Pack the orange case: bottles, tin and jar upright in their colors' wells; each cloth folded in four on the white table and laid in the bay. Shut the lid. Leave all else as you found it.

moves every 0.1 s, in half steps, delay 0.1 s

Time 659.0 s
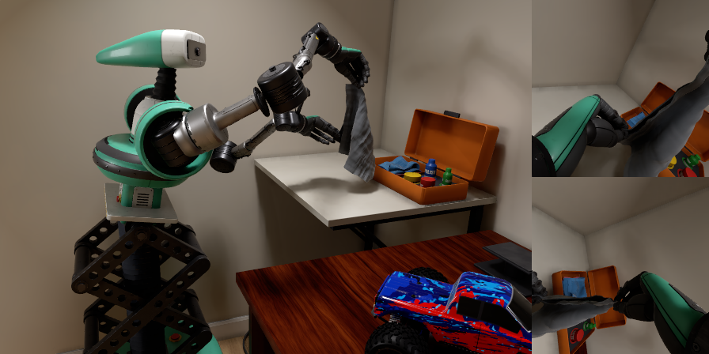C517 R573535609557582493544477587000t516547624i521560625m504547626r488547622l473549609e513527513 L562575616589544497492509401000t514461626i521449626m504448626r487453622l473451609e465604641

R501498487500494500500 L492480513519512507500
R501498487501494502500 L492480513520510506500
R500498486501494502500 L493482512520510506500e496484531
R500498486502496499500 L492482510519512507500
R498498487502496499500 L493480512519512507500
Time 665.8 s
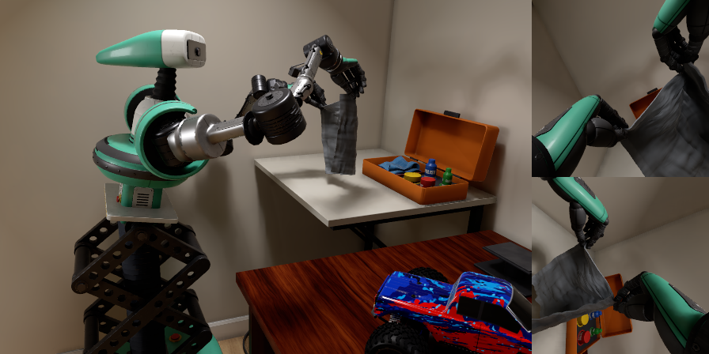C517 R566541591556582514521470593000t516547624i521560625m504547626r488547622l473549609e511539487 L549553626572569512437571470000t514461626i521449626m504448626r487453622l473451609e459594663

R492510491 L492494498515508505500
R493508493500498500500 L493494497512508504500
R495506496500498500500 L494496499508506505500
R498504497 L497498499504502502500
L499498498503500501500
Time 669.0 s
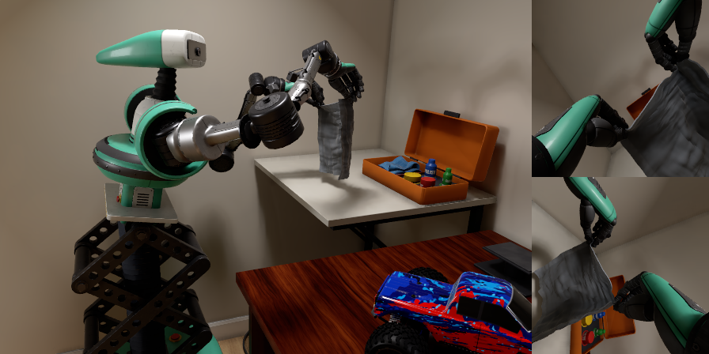C517 R564544589555582516518470594000t516547624i521560625m504547626r488547622l473549609e510540483 L547552625570570515432572483000t514461626i521449626m504448626r487453622l473451609e462608641

L500500500e503518438
Le501506476
L500500500
hold
hold
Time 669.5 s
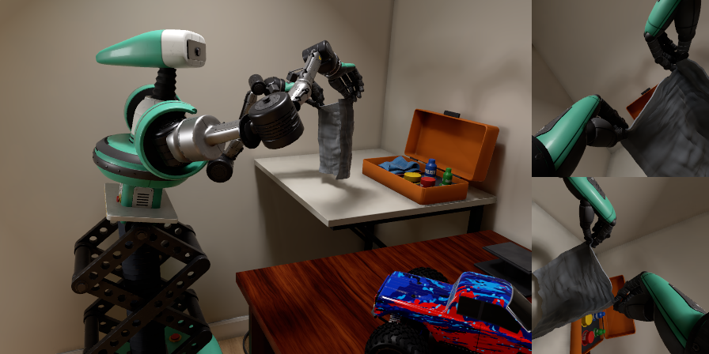C517 R564544589555582516518470594000t516547624i521560625m504547626r488547622l473549609e510540483 L547552625570570515432572483000t514461626i521449626m504448626r487453622l473451609e462611633

hold
R496500498 L500498500503502501500
R496502498500498500500 L500498500506504501500e501494523
R493504497500496500500 L498498501507504503500e500490533
R491508494500496500500 L497500499509504503500e499490532
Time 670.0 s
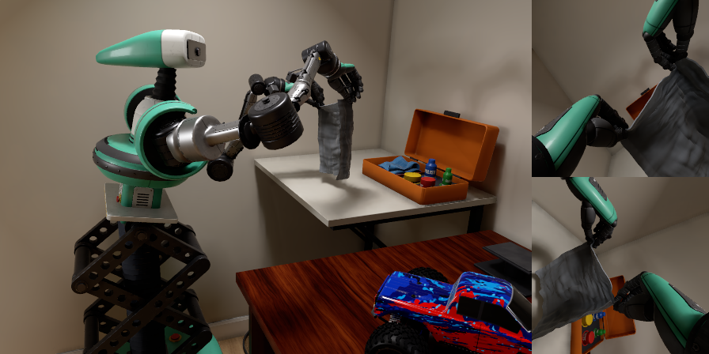C517 R563544589555582516517470594000t516547624i521560625m504547626r488547622l473549609e509541482 L547552625570570516431571487000t514461626i521449626m504448626r487453622l473451609e462609637

R487508492502496499500 L495498496511506502500e499490532
R486510490500496500500 L492498495514508503500e499488534
R486512493500494500500 L491500497515510505500e497488535
R486512493500494500500 L490500495515510505500e496486534
R486512493500494500500 L487500494515508505500e496486534
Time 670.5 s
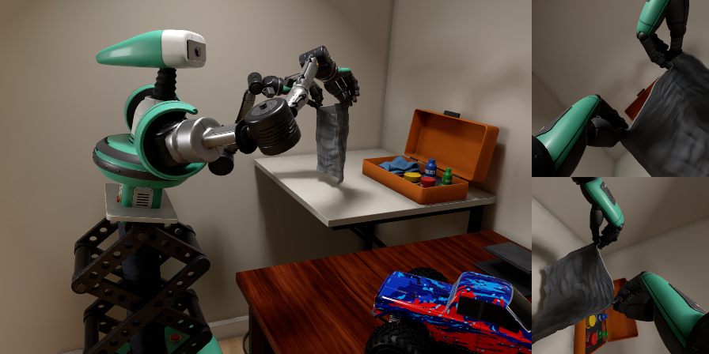C517 R560547587555582519513469594000t516547624i521560625m504547626r488547622l473549609e508543479 L546552624569570520429570499000t514461626i521449626m504448626r487453622l473451609e462607644

R485512491501494502500 L484500494515508505500e495486532
R485514491498492501500 L484500494515508505500e494486530
R483514489497492499500 L484500494512508504500e494488528
R479518490496490498500 L481506493e492496517
R475524488493488497500 L481508493501502502500
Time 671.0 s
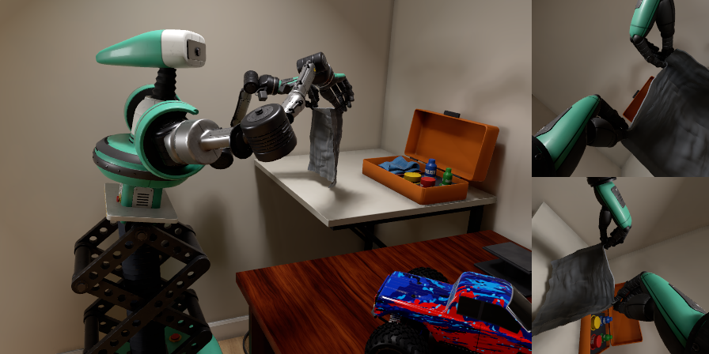C517 R555552584553582522505471595000t516547624i521560625m504547626r488547622l473549609e505546474 L541553623567570524427567513000t514461626i521449626m504448626r487453622l473451609e460604653

R478522488492488498500 L481508493
R482518490492490498500 L484508494
R488510493494492499500 L489506498
R493506497497494499500 L493502500
R497504499 L496500498
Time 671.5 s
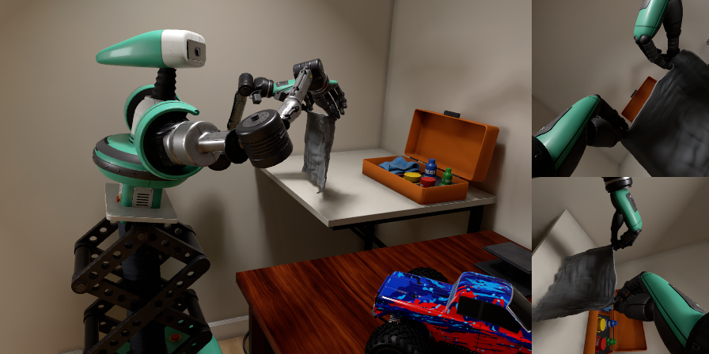C517 R551556582553582522497476597000t516547624i521560625m504547626r488547622l473549609e504548472 L537555622567570524426566513000t514461626i521449626m504448626r487453622l473451609e458605653

hold
hold
hold
hold
hold
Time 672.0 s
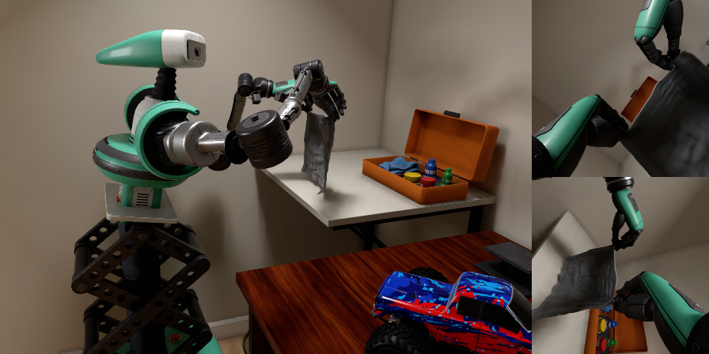C517 R551556582553582522496476597000t516547624i521560625m504547626r488547622l473549609e504548471 L537555621567570524426566513000t514461626i521449626m504448626r487453622l473451609e458605653

hold
hold
hold
hold
hold
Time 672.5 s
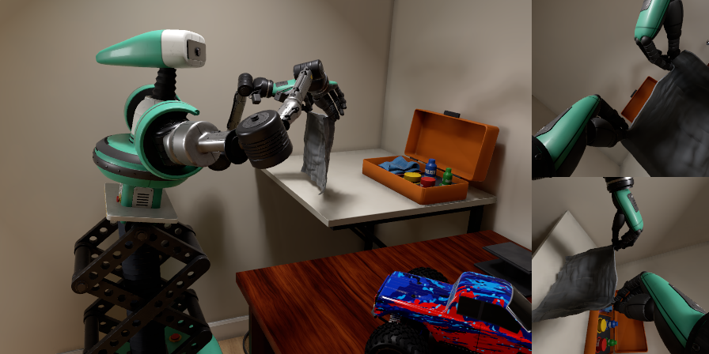C517 R551556582553582522496476597000t516547624i521560625m504547626r488547622l473549609e504548471 L537555621567570524426566513000t514461626i521449626m504448626r487453622l473451609e458605653

hold
hold
hold
hold
hold
